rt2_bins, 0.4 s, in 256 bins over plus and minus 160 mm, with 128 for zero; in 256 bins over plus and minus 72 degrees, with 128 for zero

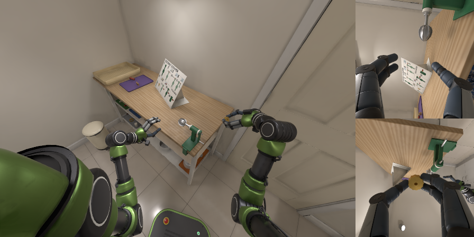R 596 -112 1099, 38 67 -64, -92 32 -21, 21, tips 0 -19 145, 12 20 147, -12 19 146. L 523 263 1014, 84 -54 0, 0 -1 -100, 70, tips 0 44 145, 12 -42 147, -12 -42 147. Base. Head 16 46. Camera 110 19 1550, 67 19 -72, 28 -96 0

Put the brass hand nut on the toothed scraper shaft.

0 128 128 128 128 128 128 242 128 128 128 128 128 128 128 128 128 128 128 128 128 128 128 113 128 128 128 128 128 128 128 128 128 115 94 124 128 128
